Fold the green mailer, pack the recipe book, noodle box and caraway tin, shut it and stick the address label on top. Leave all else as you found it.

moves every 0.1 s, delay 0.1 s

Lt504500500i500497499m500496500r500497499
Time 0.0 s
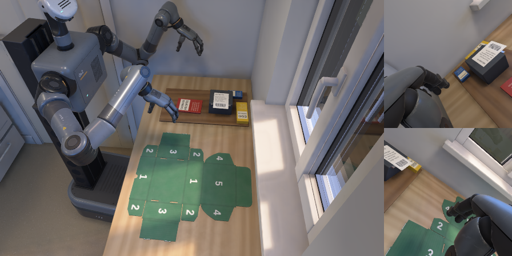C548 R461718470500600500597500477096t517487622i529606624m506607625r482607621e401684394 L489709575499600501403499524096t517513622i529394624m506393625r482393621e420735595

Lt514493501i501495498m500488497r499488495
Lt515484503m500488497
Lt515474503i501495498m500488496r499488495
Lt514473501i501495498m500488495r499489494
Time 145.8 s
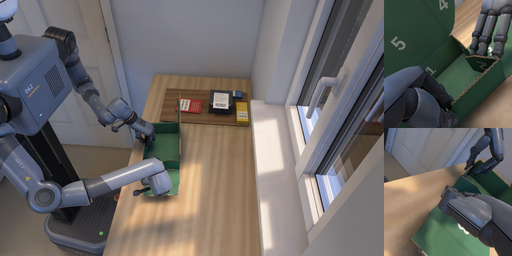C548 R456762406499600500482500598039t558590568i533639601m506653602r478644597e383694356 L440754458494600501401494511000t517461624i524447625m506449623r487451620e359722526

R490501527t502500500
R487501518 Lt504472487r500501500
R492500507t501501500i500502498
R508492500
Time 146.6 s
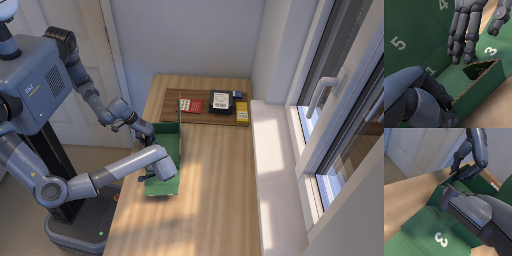C548 R461753413500600500483500599039t561591568i533642598m506653601r478644597e387692359 L440754458494600500401494511000t517461624i524447625m506449623r487451621e359722526

R488485459503505501500t501500500e479493470
R483495453503507501500t502500501i500502498
R483498452503507501500
R483498452503507501500t502500501i500502498
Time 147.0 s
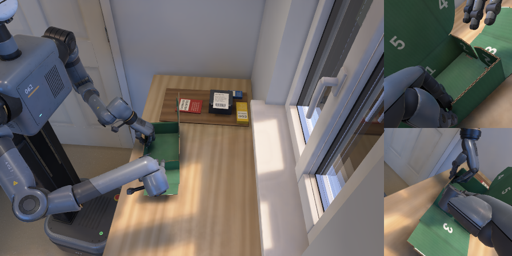C548 R455746395500600504492496600041t563591568i533644596m506653601r478644597e379689348 L440754458494600501401494511000t517461624i524447625m506449623r487451621e359722526

R483498453503507501500t502500500
R488504454506504501500t502500500
R496511455509502501500t502500500
R501518457510501501500
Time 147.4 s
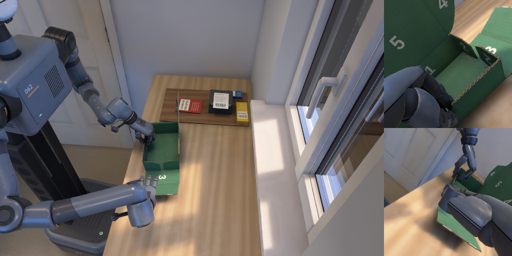C548 R449746375500599513499487599041t565591569i534645594m506653601r478644597e367688339 L440754458494600501401494511000t517461624i524447625m506449623r487451621e359722526

R502522460510500501500
R501530472507500501500
R500538487503500500500
R499536496501500500500t498500500
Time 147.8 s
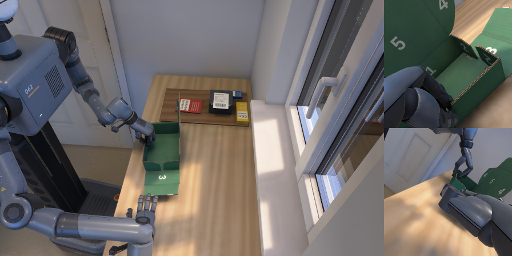C548 R449757361500597526500474597041t566591569i534645594m506653601r478644597e371690343 L440754458494600501401494511000t517461624i524447625m506449623r487451621e359722526

R500526500t495500499
R501514501
R501505501t496499499
hold
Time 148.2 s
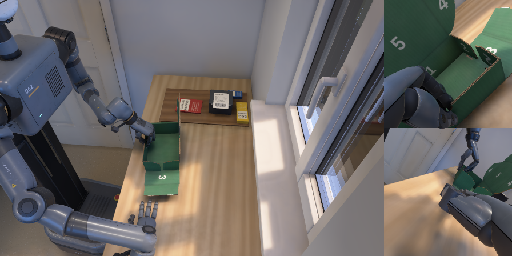C548 R449767361500596526500474596041t562591568i534645594m506653601r478644597e377693349 L440754458494600501401494511000t517461624i524447625m506449623r487451621e359722526

hold
R503506509500499500500t501500500 L498508500
R506511520500498500500t501501500
R505509526e503504506 L497508500
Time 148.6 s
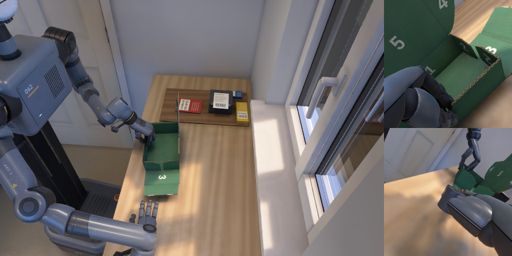C548 R450768363500597526499474597042t561590568i534645594m506653601r478644597e377693350 L440754458495600501401494511000t517461624i524447625m506449623r487451621e359722526

R502503526e495504499
R500492521498500500500t501500501e488503491
R500481515496500500500
R501476512496500500500t502500501
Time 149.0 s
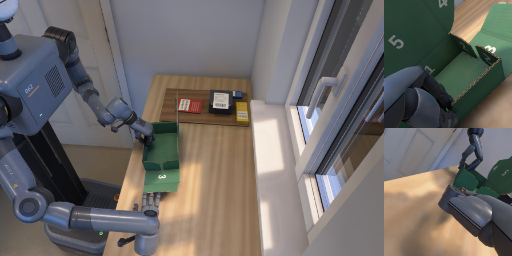C548 R451767373499597524498476597041t562591568i534645594m506653601r478644597e376695350 L439754458495600501401495511000t517461624i524447625m506449623r487451621e359722527

R501475512497500500500t502500500
R501476513497500500500t502500500
R501477515497500500500t502500500
R501478517497500500500t502500500m500502497
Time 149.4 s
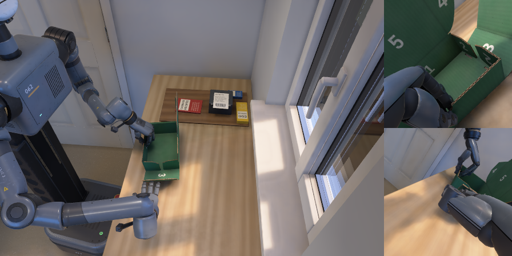C548 R450757379499598518498482598041t564591569i534645594m506652603r478644597e370693345 L439754458495600501401495511000t517461624i524447625m506449623r487451621e359722527

R501479518497500500500m500503496
R501481520498500500500t501500500
R500483522497500500500m500502498
R500485524497500500500m500500501
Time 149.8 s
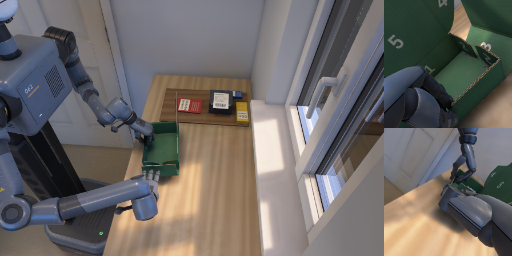C548 R450748387499599513498487599041t566591569i534645594m506653601r478644597e369691342 L439754458495600501401495511000t517461624i524447625m506449623r487451621e359722527

R501487523497500500500m500498502e504495499
R501493515t498500500m500499502
Rt495500499
Rm500502497
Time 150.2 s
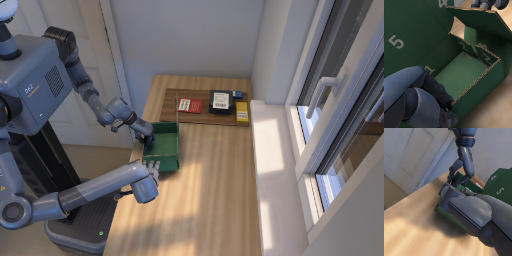C548 R450743394499600509498491600041t565591569i534645594m506652603r478644597e370689342 L439754458495600501401495511000t517461624i524447625m506449623r487451621e359722527

Rt496500499m500502498
hold
Rt500499500
Rt501500501
R501501500m500502498
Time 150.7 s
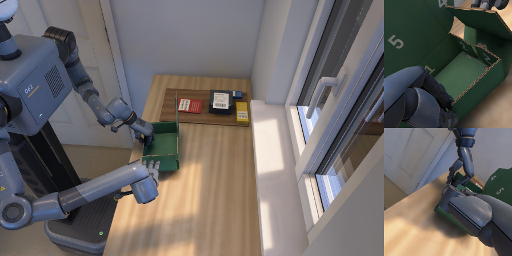C548 R450743394499600510498490600041t561591568i534645594m506652603r478644597e370689342 L439754458495600501401495511000t517461624i524447625m506449623r487451621e359722527

hold
Rt502500500m500502498
hold
Rm500502498
R501499504499499500500t502500500
R502496511498499500500
R502493515497500500500t502500500m500502497
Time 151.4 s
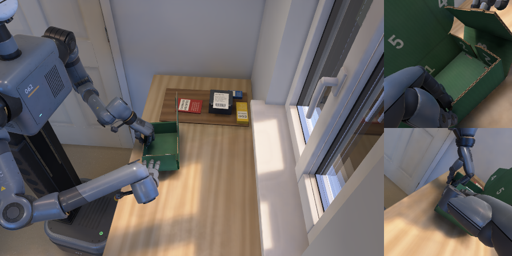C548 R450743395499600509498491600042t564591569i534645594m506654601r478644597e370689342 L439754458495600501401495511000t517461624i524447625m506449623r487451621e359722527

R501493516497500500500t502500500
R501495512
R501498506499500500500
Rm500499500
